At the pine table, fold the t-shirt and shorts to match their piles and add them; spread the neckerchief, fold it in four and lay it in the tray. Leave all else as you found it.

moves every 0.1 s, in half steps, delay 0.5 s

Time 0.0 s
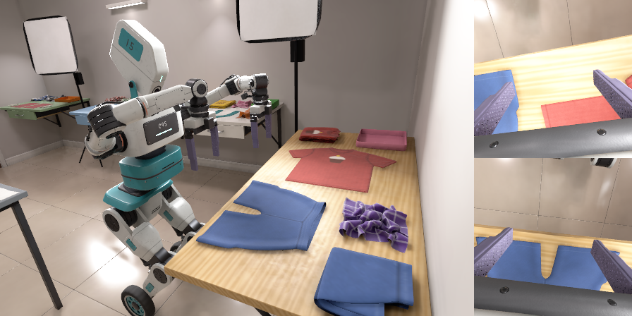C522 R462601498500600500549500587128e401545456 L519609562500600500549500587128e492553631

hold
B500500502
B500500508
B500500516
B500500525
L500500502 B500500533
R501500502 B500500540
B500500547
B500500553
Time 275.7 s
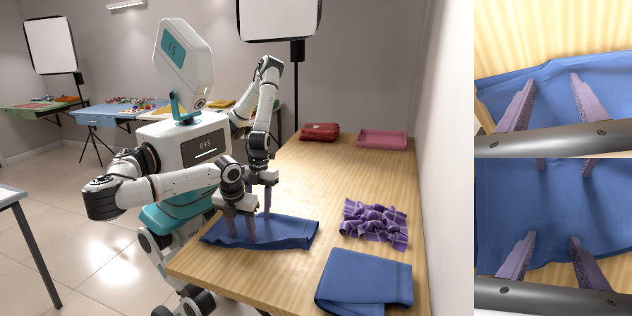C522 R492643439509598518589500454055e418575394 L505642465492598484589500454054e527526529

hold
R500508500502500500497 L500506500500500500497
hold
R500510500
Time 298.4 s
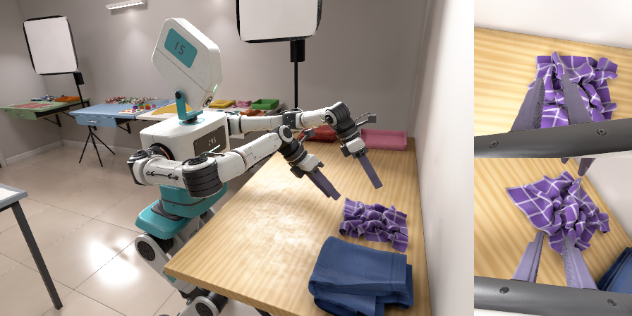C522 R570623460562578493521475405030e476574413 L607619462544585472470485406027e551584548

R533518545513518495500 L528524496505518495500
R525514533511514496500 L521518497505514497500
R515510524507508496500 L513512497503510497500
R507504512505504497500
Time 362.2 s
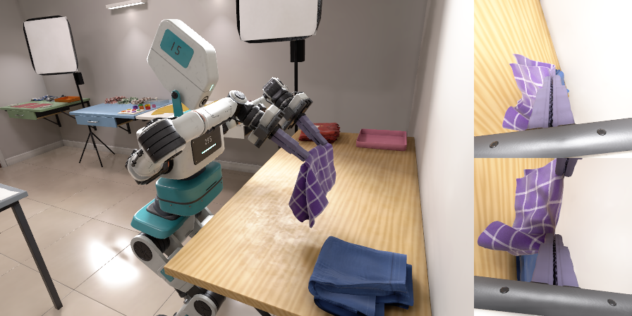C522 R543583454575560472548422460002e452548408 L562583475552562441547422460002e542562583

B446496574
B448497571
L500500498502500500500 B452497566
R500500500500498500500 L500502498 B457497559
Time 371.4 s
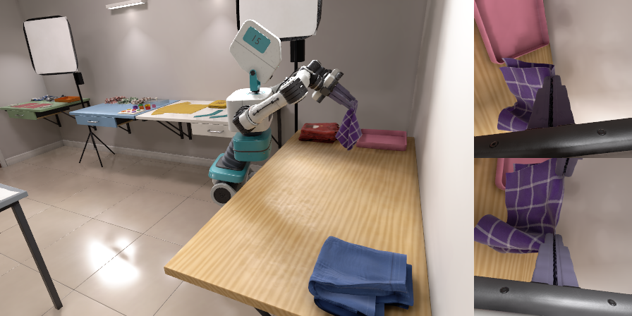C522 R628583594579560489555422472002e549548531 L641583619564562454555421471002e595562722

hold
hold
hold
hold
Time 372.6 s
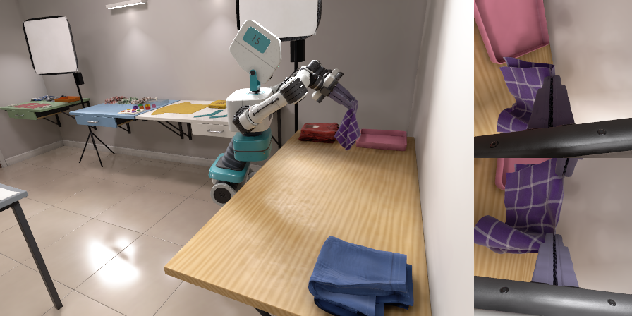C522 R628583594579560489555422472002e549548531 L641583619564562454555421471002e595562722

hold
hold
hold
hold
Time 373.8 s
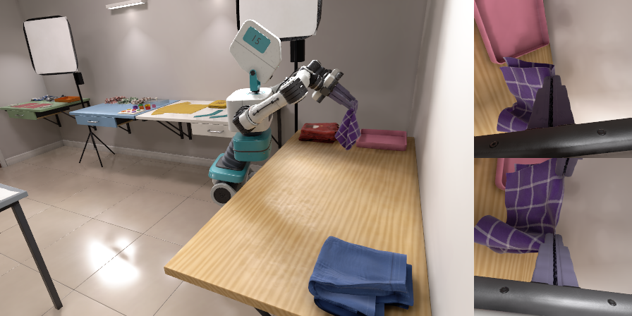C522 R628583594579560489555422472002e549548531 L641583619564562454555421471002e595562722

R545502519499498496500 L547502519500498498500
R545502519 L545502517499498496500
R543500516 L545504517
R545502517501498496500 L546504515
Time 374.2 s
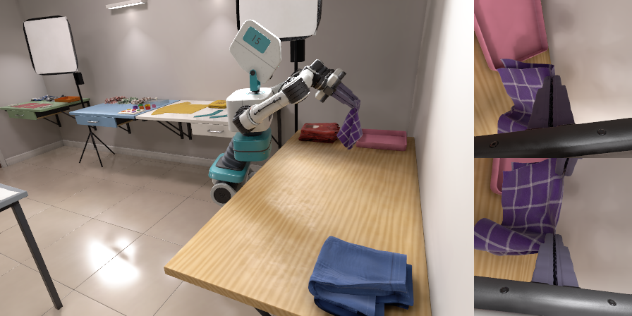C522 R635583597580559489554421472002e553548535 L648583622565561454554421471002e595564724

R546504513 L546502515501498496500
R546504513499498496500 L544504512499498496500
R546502513 L546504513499498498500e503504497
R547504511501500496500 L549504511499498498500e503504495
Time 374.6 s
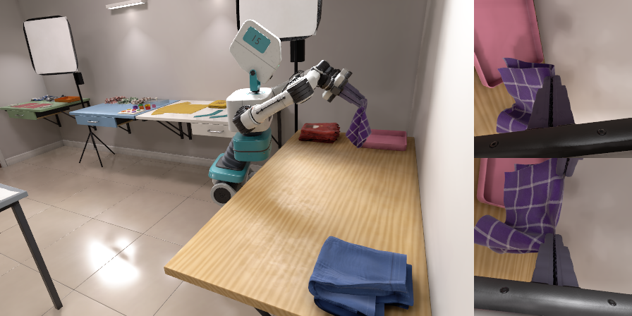C522 R644584601581558490553420472002e557549539 L657584626566559455553420472002e595566726

R545504508501500496500 L545504508499500496500e503506497
R545504508499498496500 L545506508
R545504508499498496500 L547506509499498496500
R548506507 L548506507
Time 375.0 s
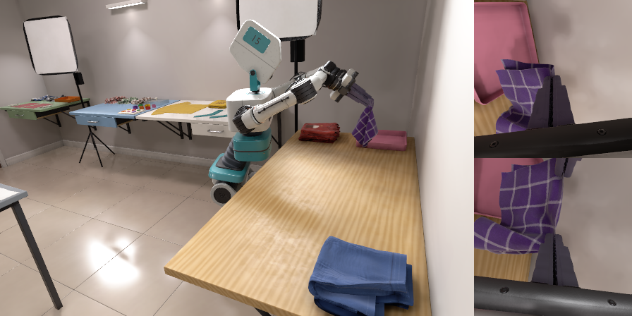C522 R656585604582556490552419474002e562552545 L669585629568558455552419473002e596569726

R548506505499500496500 L548506507
R546506505 L548506505499500496500
R546508506499500496500 L546508505
R546508505 L548508505499498496500
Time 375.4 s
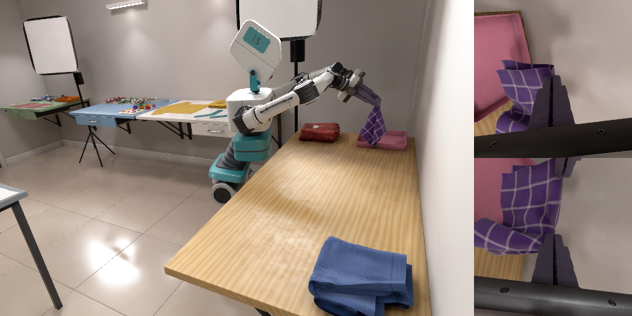C522 R666586606584554491550417474002e566555551 L679586631570556455550417474002e597570724

R547508503499500496500 L546508505
R545510500 L547510503497500497500
R545512500497500495500 L547512501497500495500
R546514498 L546514498
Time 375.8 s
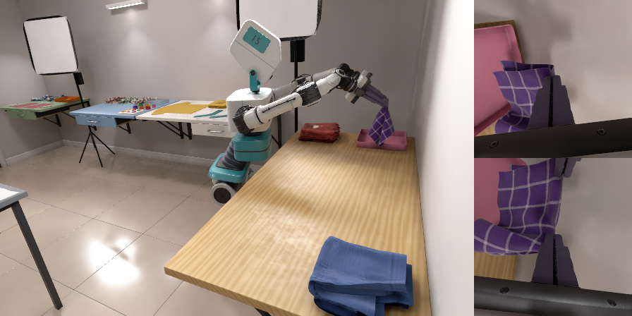C522 R677587607585552490548416475002e570558557 L690587632571555455548416474002e599572720

R545516494499500496500 L545516494499500496500
R542518489 L542518489497500495500
R538522486497500495500 L540522487
R535526483 L536526486499500496500
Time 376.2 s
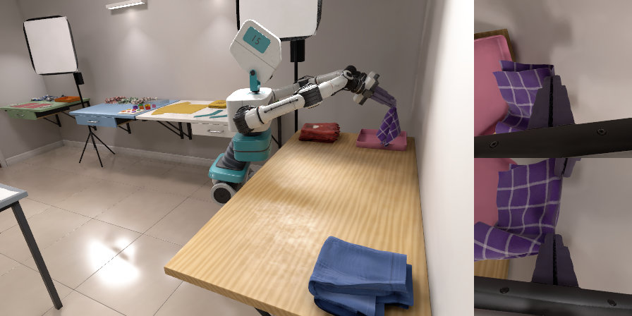C522 R687590607586550490546415476002e573562564 L700590632572552454546415476002e601575715

R530530484 L530530486
R521538490 L521538490
R509542496 L512542494
R500544500502500500500 L500546500501498502500
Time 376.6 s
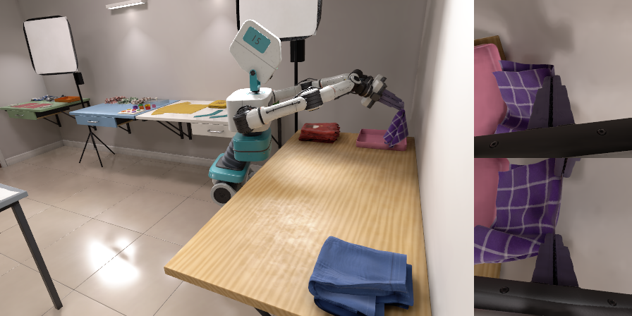C522 R696594605587548489544413477002e576567570 L709594630573550453544413477002e603578707

R491542504503500505500 L488540506501500504500
R475528513503500507500 L474528515503500507500
R461514520503500507500 L463516520504500509500
R454508522504500509500 L456506523506500510500e492486543
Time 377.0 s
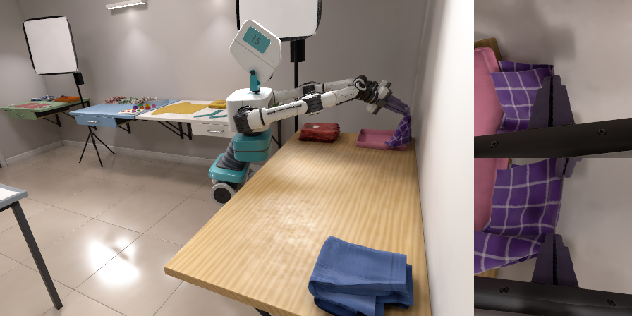C522 R701602603588547489544413477002e577573572 L714602628574549453543413477002e604582702

R456508523506500510500 L456508523506500510500e490484543
R458512521506500512500 L458514523506500510500
R458518521506500512500 L458518521506502512500
R463518520506500512500 L463516520506502512500
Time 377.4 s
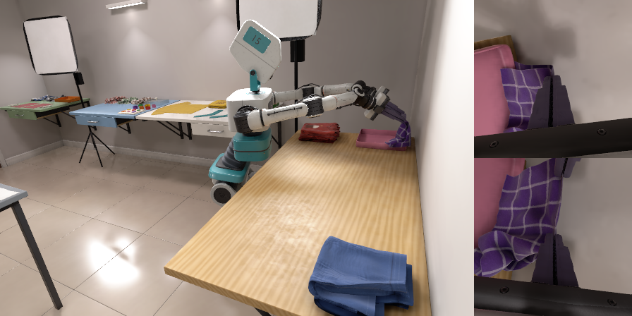C522 R696609606586550490547415475002e577574569 L709609630572553455547415476002e603584708

R470516516504500509500 L469516518504500509500
R477514511504500507500 L477516511504500507500
R484512509503500507500 L486512509503500507500
L493504504
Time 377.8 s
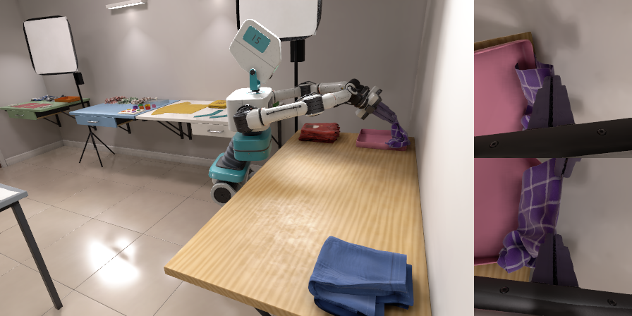C522 R686612611582557492553420472002e576571565 L700612635567560457553420472002e601582717

hold
R500500500
hold
hold
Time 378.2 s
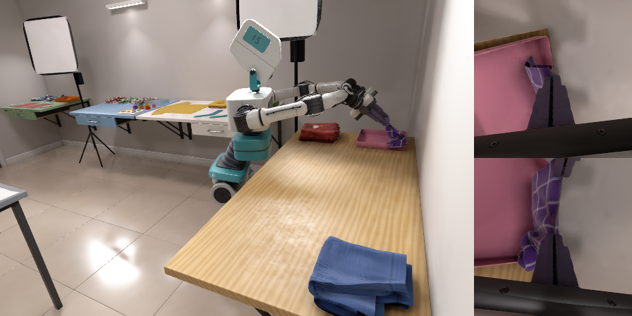C522 R681615613578562494558424470002e576571564 L694615638564565458558424470002e600582720

hold
R505484497 L505486497
R509468496499500498500 L510468494500500498500
R510450494499500496500 L510450494499500496500
R510438494499500496500 L512440494497500495500
R509432496497500495500 L509432496497500495500
R505432497497500493500 L503432497497500493500
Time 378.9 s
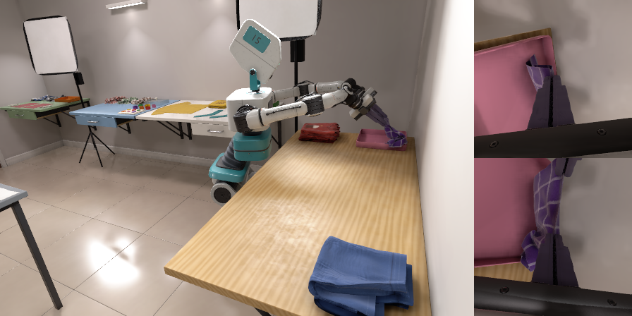C522 R681614613578563494558425470002e576571564 L694614638563565458558424470002e600581720

R499432498497500493500 L498432500498500491500
R492432498496500493500 L494432499497500493500
R488432499496500491500 L488432499496498493500
R482436496496502491500 L480436497496500493500
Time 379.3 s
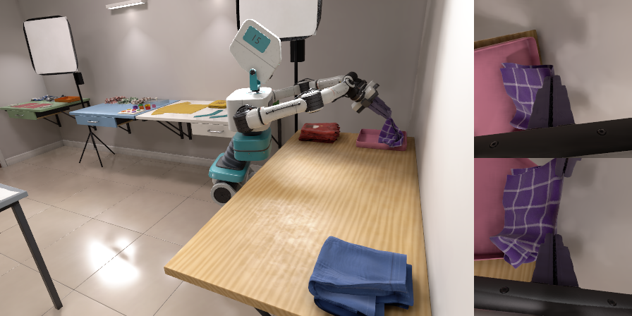C522 R683601612580560493556422471002e575566566 L697601637565563457556422471002e601577717

R471442491496502493500e479464483 L471442493496500493500e488476518
R461450491496500493500e476464472 L461450489496500491500
R456462488496500493500 L456464488496500493500
R458474488497500495500 L460474489497500495500
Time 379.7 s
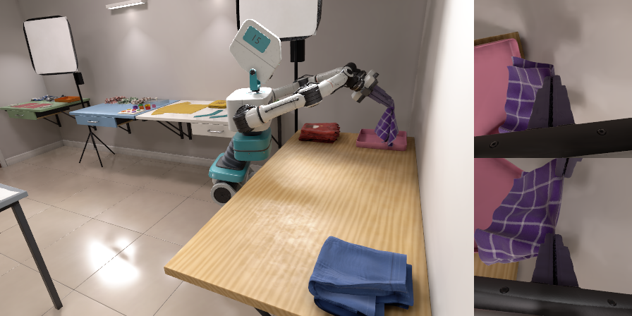C522 R682586612583555492551418473002e573559565 L695586637569558456551418473002e600572718

R467484490499500498500 L467484490499500496500
R477490493499500498500 L477490493
R489496495 L488496497
hold
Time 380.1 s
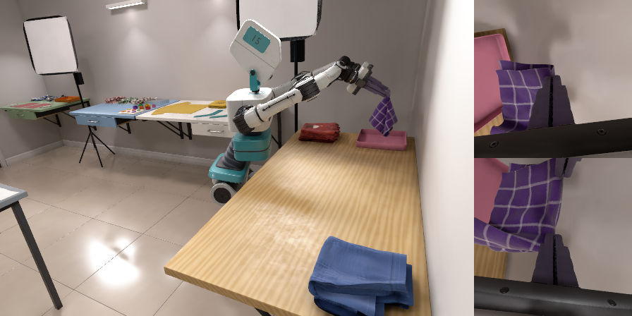C522 R674575610586549489546415476002e568552560 L687575635572552454546415476002e597568722

hold
hold
hold
hold
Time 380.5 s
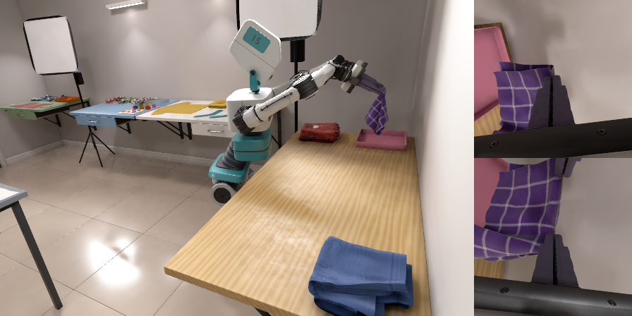C522 R668572608587548489544413477002e566550555 L682572633573550454544414476002e596567724

hold
hold
hold
hold
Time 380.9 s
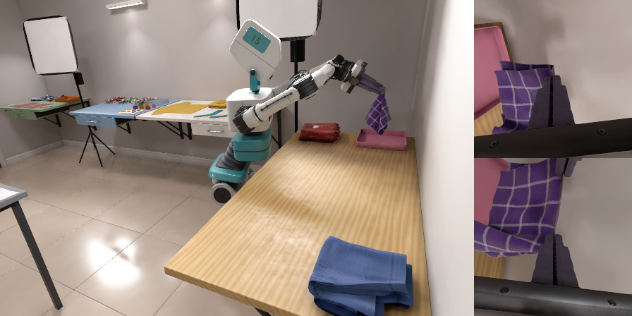C522 R669572608587548489544413477002e566550556 L682572633573550454544414476002e596567724

hold
hold
hold
hold
